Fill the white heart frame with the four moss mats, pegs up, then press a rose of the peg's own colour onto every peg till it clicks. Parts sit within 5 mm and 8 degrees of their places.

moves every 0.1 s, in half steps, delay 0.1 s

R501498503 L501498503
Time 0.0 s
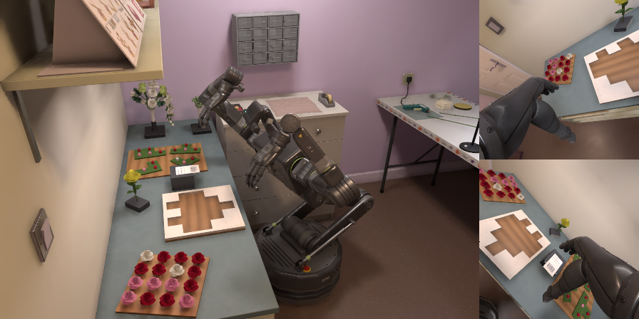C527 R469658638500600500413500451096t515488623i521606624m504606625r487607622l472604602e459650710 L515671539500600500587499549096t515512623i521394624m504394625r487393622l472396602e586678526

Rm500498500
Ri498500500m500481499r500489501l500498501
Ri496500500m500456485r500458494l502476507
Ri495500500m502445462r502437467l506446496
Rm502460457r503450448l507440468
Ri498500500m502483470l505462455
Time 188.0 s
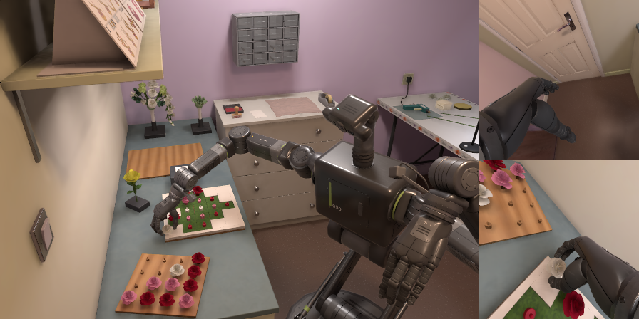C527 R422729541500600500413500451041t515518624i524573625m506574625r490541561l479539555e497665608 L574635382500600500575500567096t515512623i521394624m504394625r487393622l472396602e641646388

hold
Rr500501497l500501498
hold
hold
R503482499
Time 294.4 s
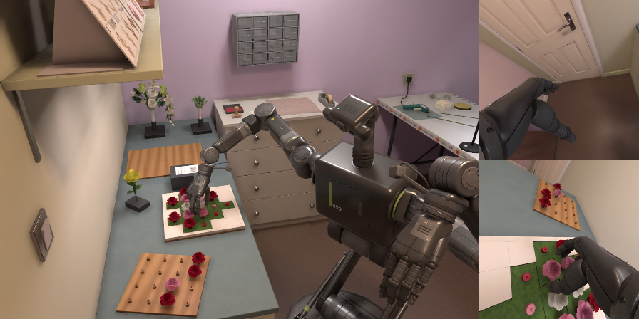C527 R454722566500600500453500412061t515508624i523584625m506585625r490541566l479539559e525646626 L575635383500600500575500567096t515512623i521394624m504394625r487393622l472396602e641646388

R501462498
R501478498
hold
R500498500
hold
Rt500503500i500497500m500497500
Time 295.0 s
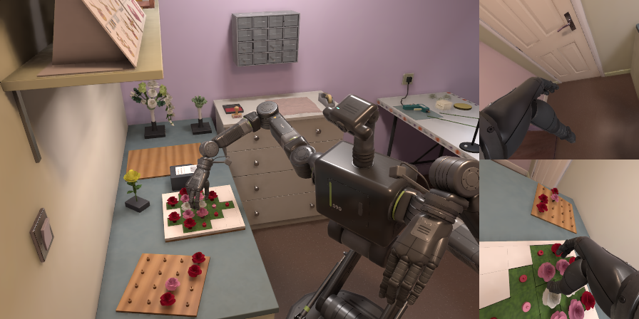C527 R454716566500600500453500412061t515508624i523584625m506585625r490541566l479539559e527645626 L574635383500600500575500567096t515512623i521394624m504394625r487393622l472396602e641646388

R501504498500494500500t500505500i500495500m500495500
R501510498500490500500m500495500
R502518501500484500500t500504500i500496500m500496500
R501524503500480500500i500499500m500498500
R502526501500482500500t501512499i500494500m500494499r500500499l500500499
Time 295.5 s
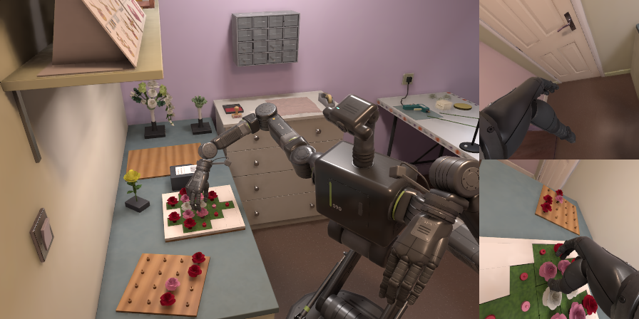C527 R454718566500600500458500409051t515513625i523579625m506580625r490541566l479539559e526647626 L574635383500600500575500567096t515512623i521394624m504394625r487393622l472396602e641646388

R502524501501488498500t500501500i500499500m500499500r500499500l500500501
R502520501t500499500
R500516500r500500501
R501510498
hold
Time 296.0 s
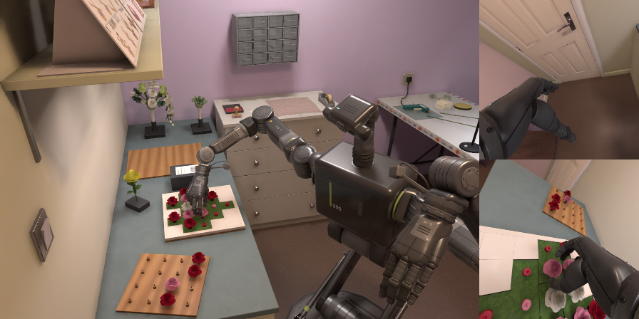C527 R454724567501600500467500406046t515516624i523578625m506578625r490540566l478539560e523650625 L574635383500600500575500567096t515512623i521394624m504394625r487393622l472396602e641646388

hold
Rt500503500i500497500m500497500
Rt500506500i500495500m500495500
Ri500495500m500495500
Rt500505500i500495500m500495500
Rt500504500i500495500m500495500
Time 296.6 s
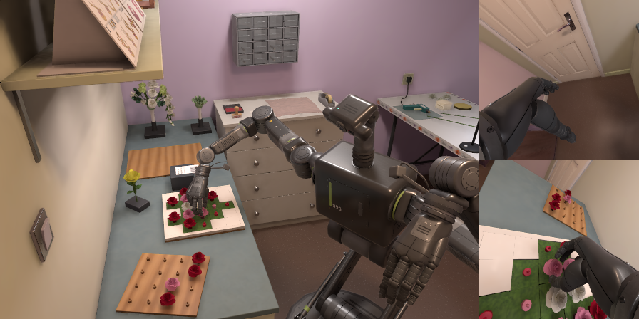C527 R455724567501600500467500406037t515521624i523573625m506573625r490540566l478539560e523650625 L574635383500600500575500567096t515512623i521394624m504394625r487393622l472396602e641646388

Rt500504500i500495500m500495500
Rt500499500i500495500m500498500
Rt500502499i500499499
Rt501514497i500495499m500494498r500500498l501500498
Rt501514497r500500497
Rr500500497l500500497
Rm500493498r500500497
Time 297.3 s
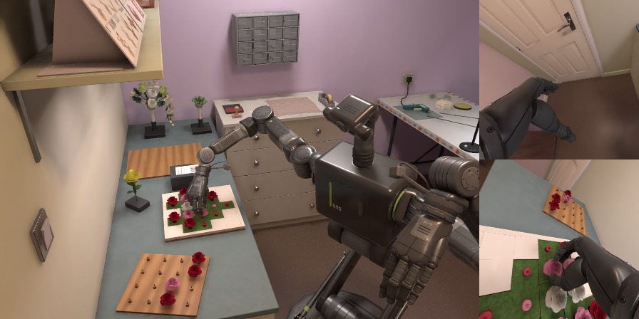C527 R454724567501600500467500406029t515524624i524567625m506570626r490540565l479539559e523650625 L574635383500600500575500567096t515512623i521394624m504394625r487393622l472396602e641646388

Rt501511498i499495499l500500498
Rr500501498l500501498
R501502498
R500508500i499496499
R502514501
R502522501
R502528501m499493498
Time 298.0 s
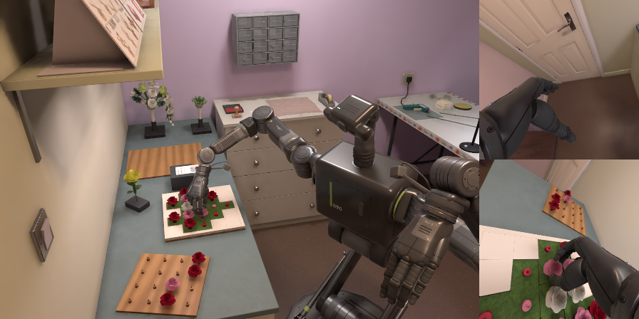C527 R454724567500600500467499406029t515524624i524567625m507569626r490541561l478540555e523650625 L575635382500600500575500567096t515512623i521394624m504394625r487393622l472396602e641646388

R502534501
R502540501
R499540502t501509499i500498500m500496499
hold
hold
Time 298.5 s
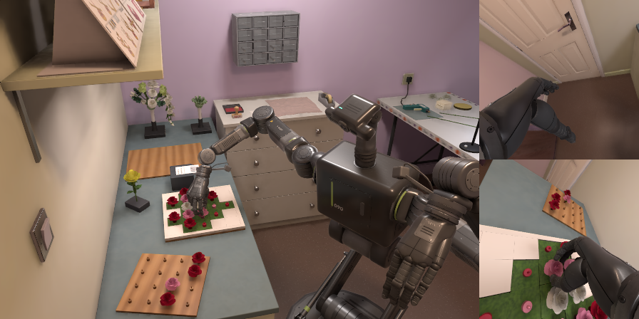C527 R455725566499600500466499406031t514522624i524567625m506569625r490541561l478540555e522650625 L576635382500600500575500567096t515512623i521394624m504394625r487393622l472396602e641646388

R501538503501498498500r500500501l501499501
hold
hold
R501528503
R501520503
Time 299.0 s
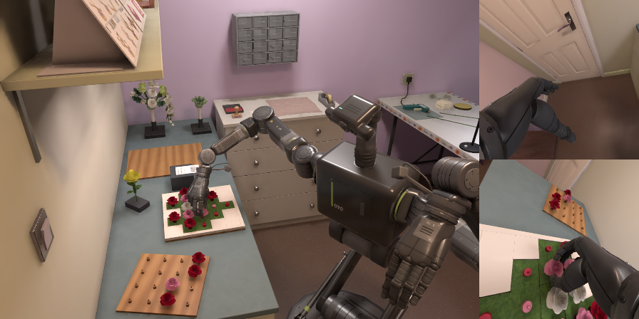C527 R455725566499600500467499406032t514521624i524567625m506570625r490541562l479540556e522650625 L575635382500600500575500567096t515512623i521394624m504394625r487393622l472396602e641646388

R501512503
R502504501i499497499
R500498500
R500492500m500494498
R500492500
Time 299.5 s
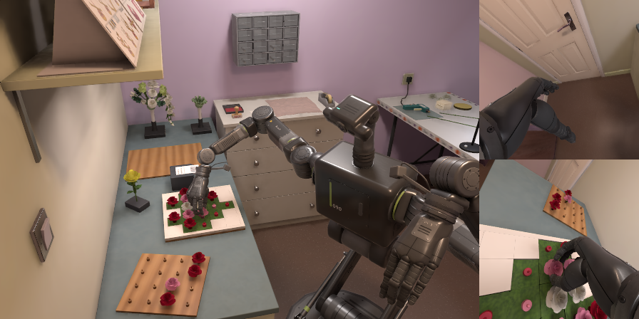C527 R455725567500600500467500406031t514523624i524568625m506570626r490541562l479540556e523650625 L575635383500600500575500567096t515512623i521394624m504394625r487393622l472396602e641646388

hold
hold
Rt501508499l500500499
Rr499500499
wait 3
R502498501
hold
hold
R502502501
R502508501t500505499i500497500m500496499
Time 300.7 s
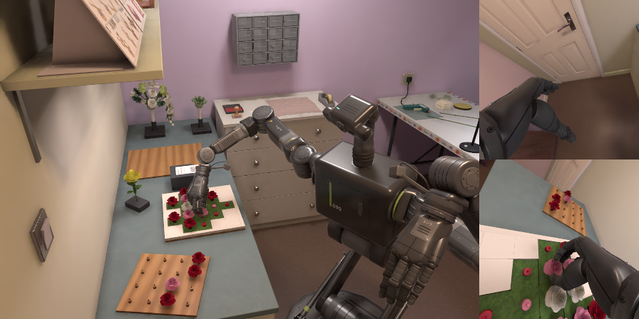C527 R455724567500600500467500406030t514524625i524568625m506570626r490541561l479540555e523649625 L574635383500600500575500567096t515512623i521394624m504394625r487393622l472396602e641646388

Rt500502500i500499500m500499500
R503504499t500499500i500501500m500501500
Rt500499500i500502500m500502500
Rt500498500i500502500m500502500
R500502500t500498500i500503500m500503500
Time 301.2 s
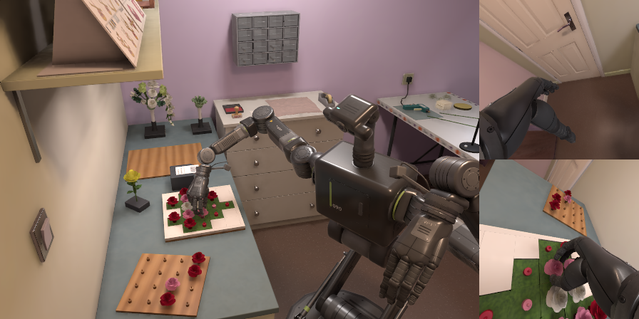C527 R455725567500600500467500406033t514522625i524569625m506571625r490541561l479540555e523650625 L575635382500600500575500567096t515512623i521394624m504394625r487393622l472396602e641646388

Rt501494500i500506500m500506500r500500501l500500501
Rt501491500i499511500m500509500r500500502l500500502
Rt501494500i499508500m500506500l501499502
Ri500504500m500502500r500500502l501499502
Rr500500502l500500502
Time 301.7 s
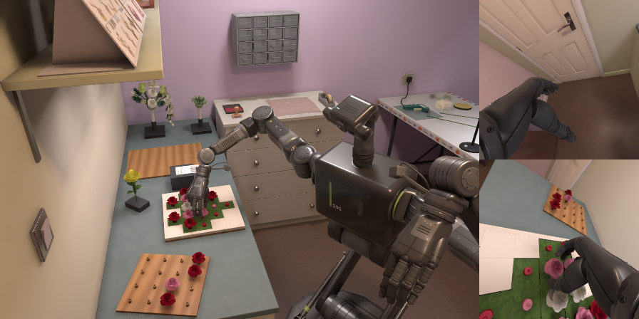C527 R455725567500600500467500406051t515514625i524580625m506580626r490540564l479539558e523650625 L574635383500600500575500567096t515512623i521394624m504394625r487393622l472396602e641646388

Ri500499500r500500502l500500502
R501496498t500501500r500500502
R501482498
R502466501500502500500
R498444512500508500500
R495434527500516500500
R489452555500524500500
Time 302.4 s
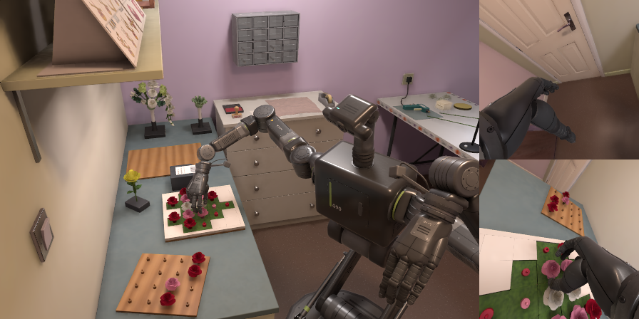C527 R454719567500600500465500406050t515514625i523579625m506580626r490540566l478539559e525648626 L574635383500600500575500567096t515512623i521394624m504394625r487393622l472396602e641646388

R485482574500526500500
R487514563500522500500
R492528536500514500500
R498524512
R499510502
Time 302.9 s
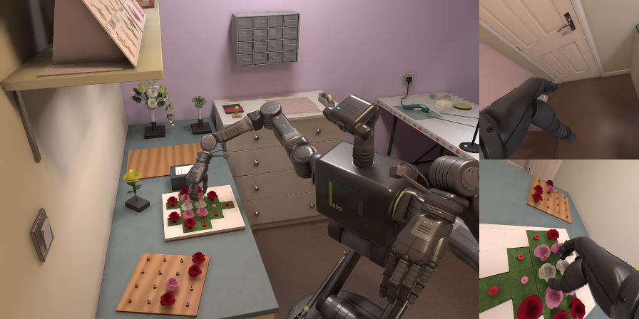C527 R452716581500600500449500414050t515514625i523579625m506580626r490540566l478539559e531646628 L575635383500600500575500567096t515512623i521394624m504394625r487393622l472396602e641646388

hold
hold
hold
R501512498
R502526496
R501530498
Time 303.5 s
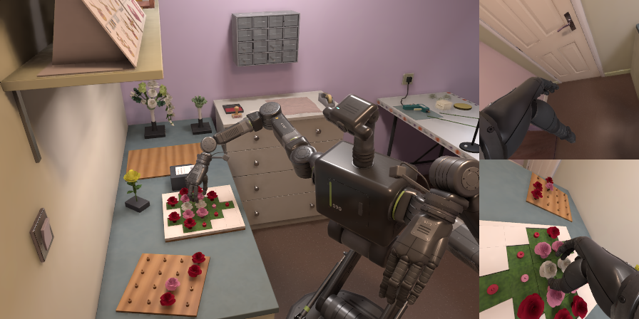C527 R451718581500600500448500414050t515514625i523579625m506580626r490540566l478539559e531647628 L575635383500600500575500567096t515512623i521394624m504394625r487393622l472396602e641646388

R503522499
R500510500
hold
R501498498
Rt500503500i500497500m501497500
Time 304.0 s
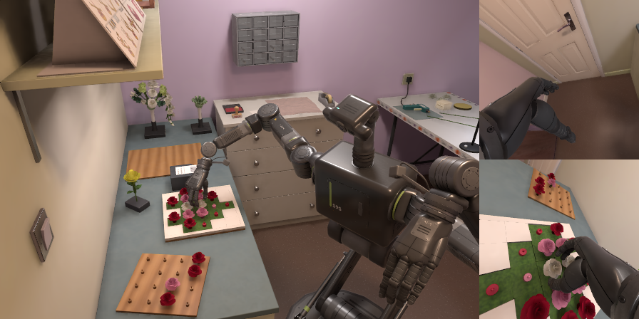C527 R451724581500600500449500414050t515514625i523579625m506580626r490540566l478539559e529648628 L574635383500600500575500567096t515512623i521394624m504394625r487393622l472396602e641646388

Rt500505500i500495500m501495500
Ri500495500m500495500
Rt500505500i500495500m500495500
Rt500505500i500495500m500495500
Rt500505500i500495500m500495500
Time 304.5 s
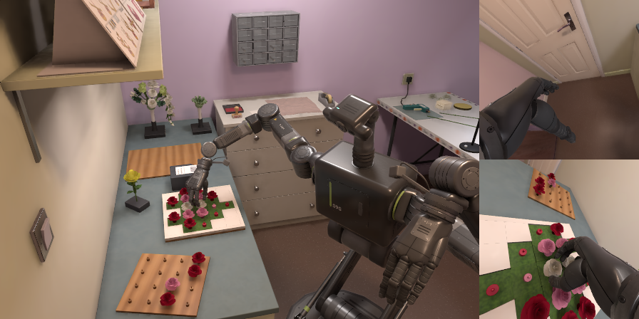C527 R452724581500600500449500414039t515519625i523573625m506574626r490540566l478539559e529648628 L574635383500600500575500567096t515512623i521394624m504394625r487393622l472396602e641646388

Rt500506500i500495500m500494500
Rt500506500i500495500m500494500
Rt500503500i500495500m500499500
Rt500501499i500495500
Rt500508498i500497499m500495498
Rt501511497m500494498r500500499l500501499
Rr500500498l501501498
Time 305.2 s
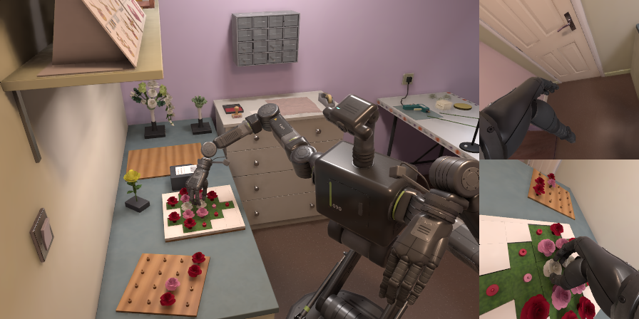C527 R452723581500600500449500414025t515526625i524565626m507568625r490540566l478539559e529648628 L575635383500600500575500567096t515512623i521394624m504394625r487393622l472396602e641646388

Rt500509498i499497499
Rt500507499r500500498
Rl500500499
R500502500
R500508500
R500516500
R500524500
R500530500
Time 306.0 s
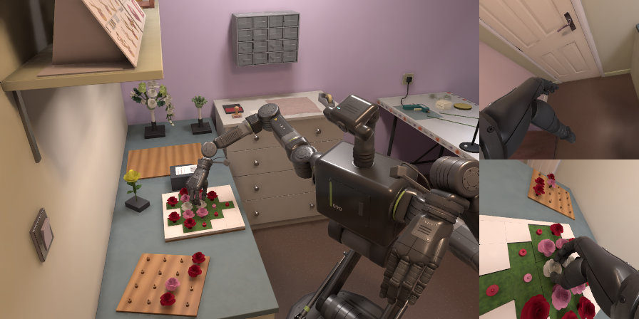C527 R452723581499600500448499414023t515527624i523564625m507567625r490540563l479540557e529648628 L575635382500600500575500567096t515512623i521394624m504394625r487393622l472396602e641646388

R502536501
R501542503502500496500
R501544503
hold
hold
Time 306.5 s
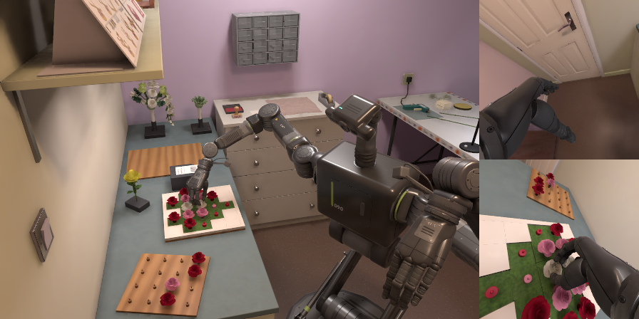C527 R452724581498600499448498415024t515526624i523564624m507566624r490540563l479540557e529648628 L576635382500600500575500567096t515512623i521394624m504394625r487393622l472396602e641646388

hold
hold
R501534503t501510498i500499500
R501524503
R501516503r500500499l500500499
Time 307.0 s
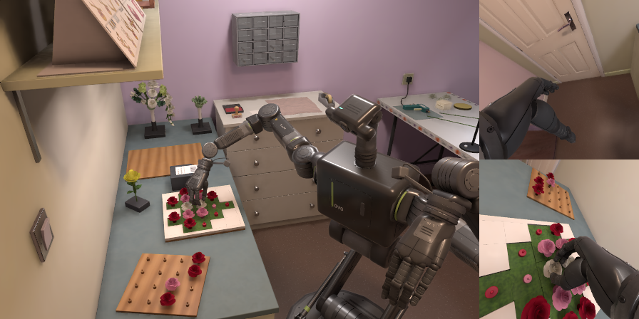C527 R451724581499600500448499415024t515526624i523564624m507566624r490540563l479540557e528648627 L575635382500600500575500567096t515512623i521394624m504394625r487393622l472396602e641646388

R501506503
R502498501
R502490501r500501499
Ri500498500
R500494500t500505499
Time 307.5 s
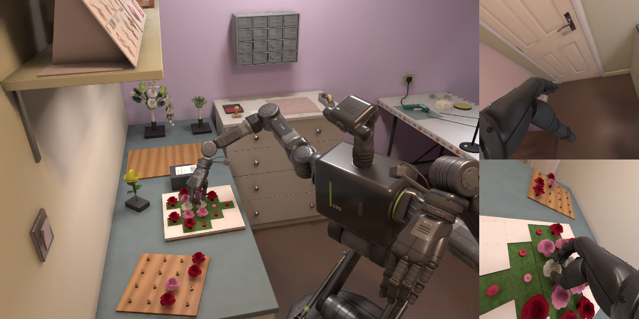C527 R452723581500600500448500414020t516529624i523564625m507566625r490541562l478540556e529648628 L575635383500600500575500567096t515512623i521394624m504394625r487393622l472396602e641646388

Rt500503500
Rl501500499
Rr500500498l501501498
R501502498
R501508498r500501498l500501498
R501510498t500500499i500502500m500501500l500500499
R501508498t499492501i500508501m500507501r500500502l500500502
Rt500484501i500515501m500514501r500500504l501498503
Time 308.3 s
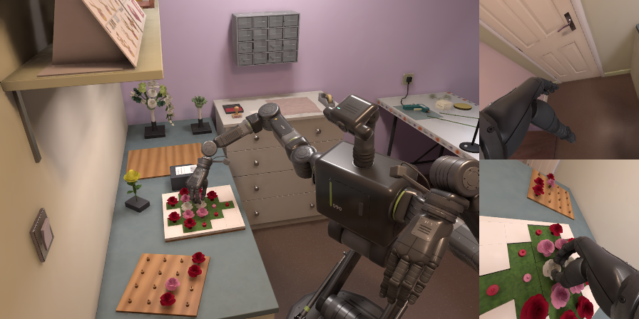C527 R452722581500600500448500415016t515532624i523563625m507564624r490542559l479541553e530648628 L575635383500600500575500567096t515512623i521394624m504394625r487393622l472396602e641646388

R500504500t500482501i500516500m500515501r500498506l500499502
Rt500485500l500500502
Rt500493500r500499503l500500502
Rt500498500
Rl500500502
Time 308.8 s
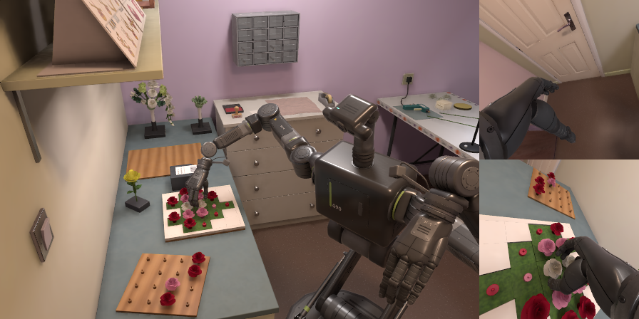C527 R452724581500600500448500414053t515513624i523581625m507580625r490540566l478540557e529648628 L574635383500600500575500567096t515512623i521394624m504394625r487393622l472396602e641646388

R501488498
R501472498
R500454487
R497440464500504500500
R493448433500506500500
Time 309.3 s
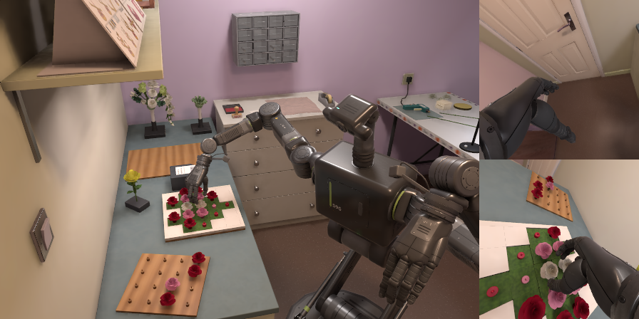C527 R451717580500600500448500415053t515513624i523581625m507581625r490540566l478540559e530647628 L574635383500600500575500567096t515512623i521394624m504394625r487393622l472396602e641646388

R489470406500508500500
R489492390500508500500
R486498386500510500500
R488498387500510500500
R488498387499510502500
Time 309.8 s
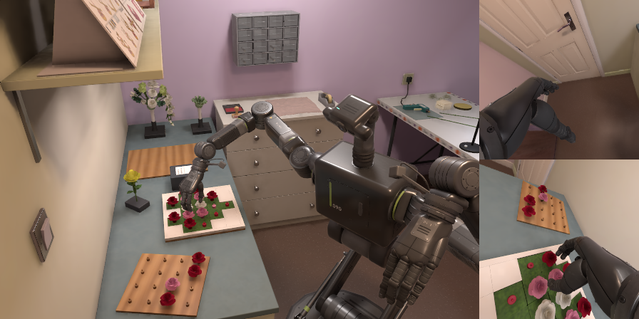C527 R448712556500600501442501419053t515513624i523581625m507581625r490540566l478540559e521644623 L574635382500600500575500567096t515512623i521394624m504394625r487393622l472396602e641646388

R488500387499508502500
R489500385497508501500
R488498387498510499500
R488498387500510500500
R487498389500510500500
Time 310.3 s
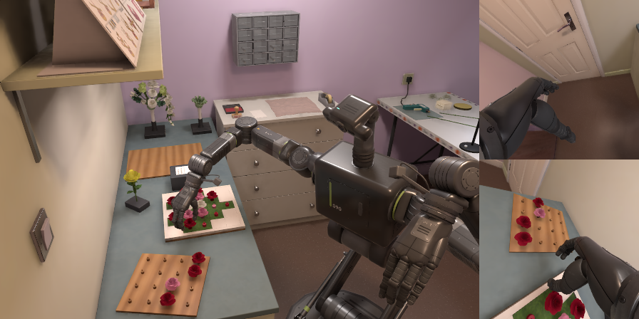C527 R445712527501600500436500423053t515513624i523581625m507581625r490540566l478540559e503656613 L574635382500600500575500567096t515512623i521394624m504394625r487393622l472396602e641646388

R487498389499510502500
R488498387499510502500e439578402
R490498388501510503500e446562394
R490496388501508503500
R491498389500508500500
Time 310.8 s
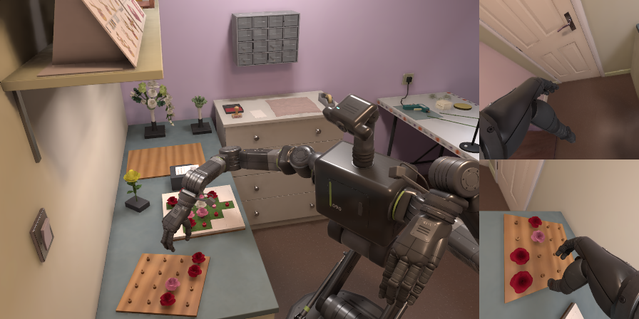C527 R441712501500600500430500428053t515513624i523581625m507581625r490540566l478540559e486678591 L574635382500600500575500567096t515512623i521394624m504394625r487393622l472396602e642646388

R489504390500508500500
R489512394499508502500
R492524417499508502500
R497538451
R499536481
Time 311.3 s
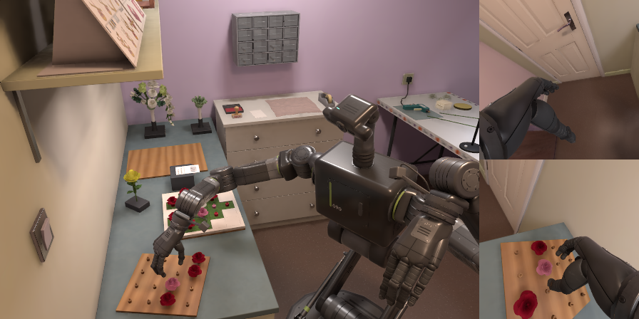C527 R438716474500600501425501434053t515513624i523581625m507581625r490540566l478540559e479686564 L574635382500600500575499567096t515512623i521394624m504394625r487393622l472396602e642646388

R501520498
hold
R501500503
hold
R499502502
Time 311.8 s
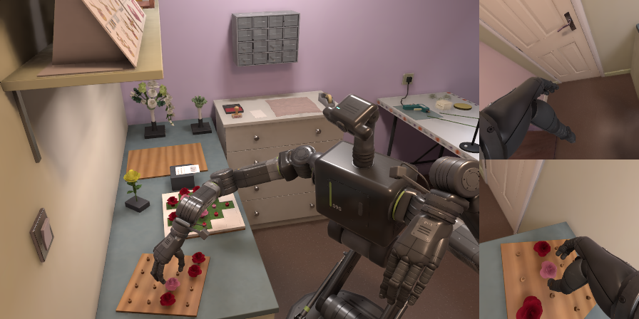C527 R438720472500600500425500434053t515513624i523581625m507581625r490540566l478540559e480689562 L575635382500600500575500567096t515512623i521394624m504394625r487393622l472396602e642646388

R502512501
R502526501
R502536501
R499538502
R502532501
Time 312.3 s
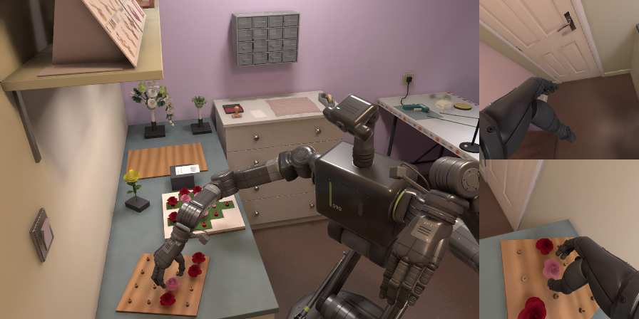C527 R438726472500600500425500434053t515513624i523581625m507581625r490540566l478540559e480691562 L574635382500600500575500567096t515512623i521394624m504394625r487393622l472396602e642646388

R502522501
hold
hold
hold
Rt500505500i500495500m500495500
hold
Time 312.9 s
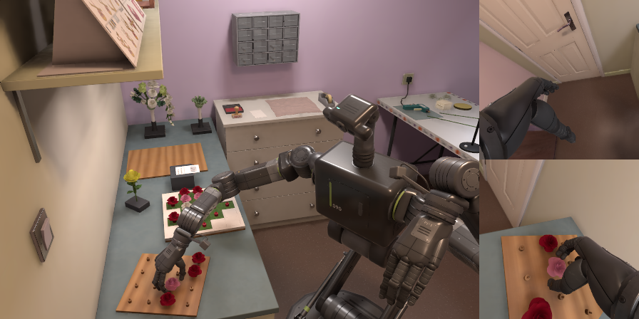C527 R438730472500600500425500434053t515513624i523581625m507580625r490540566l478540559e481693563 L574635382500600500575500567096t515512623i521394624m504394625r487393622l472396602e642646388

Rt500505500i500495500m500495500
Rt500504500i500496500m500495500
Rt499500500i500496500m500498500
Rt500499500i500496501m500500499
Rt500504499i500499500m500497499
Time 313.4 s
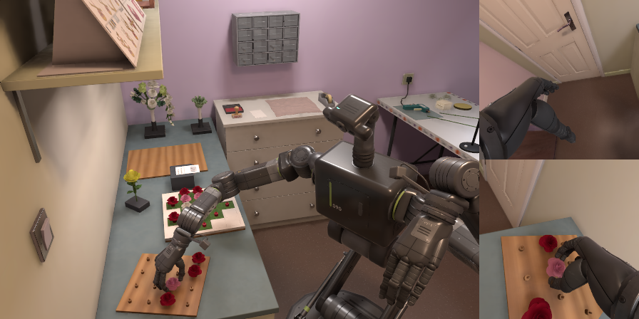C527 R438730472500600500425500434043t515517625i523574625m507575626r490540566l478540559e481693563 L574635382500600500575500567096t515512623i521394624m504394625r487393622l472396602e642646388

Rt501511498i500497499m500494498r500500498l501500499
Rt501517497i499493498m499491498r500500497l501500497
Rt501517497i499492498r500500497
Rt501517497i499491499m500491498r500500497l501500498
Rm500491498r500500497l500500498
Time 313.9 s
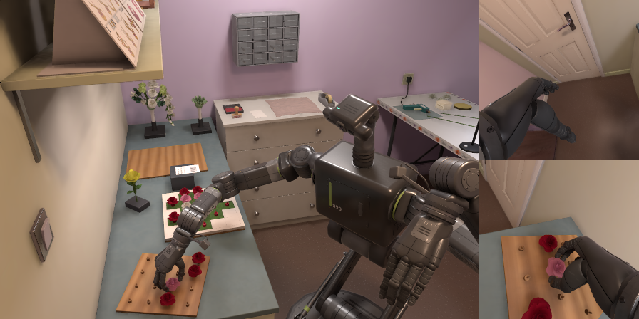C527 R438730472500600500425500434039t515519624i523573625m506573625r490540563l479540556e481693563 L574635382500600500575500567096t515512623i521394624m504394625r487393622l472396602e642646388

Rr500500497l500500498
Rt500517497r500500497l500500498
hold
Rr500501497l500501498
hold
hold
